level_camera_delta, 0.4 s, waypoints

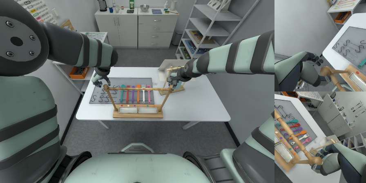R 201 422 330, 1 98 -18, -3 18 98, 22, tips 12 21 105, 20 55 106, 5 57 105, -9 36 48. L -192 415 338, 18 98 -1, 98 -18 -3, 42, tips 12 -12 104, 20 -67 105, 5 -67 105, -8 -34 55. Base. Head 0 55. Camera 808, 0 82 57, 100 0 0

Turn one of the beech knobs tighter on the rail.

R501500502501604499485t501509498i500497499m500494499r500500500 L498502499500407500501t500500500i500500500m500500500r500500500 B500500500
